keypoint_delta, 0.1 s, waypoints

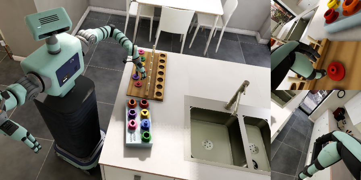R -317 657 290, 0 100 0, 89 0 -46, 81, tips 13 -10 103, 18 89 104, 3 90 105. L 111 1059 993, 0 100 0, -74 0 67, 32, tips 12 -17 104, 20 -62 105, 5 -62 105. Base. Camera 1160, 6 77 63, 100 -8 0

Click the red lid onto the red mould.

R501500500498499499498500499 L499517500505500498498500504t500500500i500500500m500501500 B501500499
